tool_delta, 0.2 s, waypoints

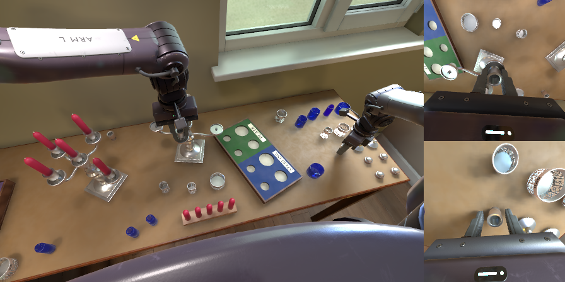R 538 693 426, 0 100 0, 73 0 68, 43. L -96 488 356, 0 100 0, -97 0 -23, 25. Base. Camera 1499, 0 83 55, 100 0 0

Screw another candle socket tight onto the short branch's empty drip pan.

R500500501500500500460 L499500501500500500490 B500500500
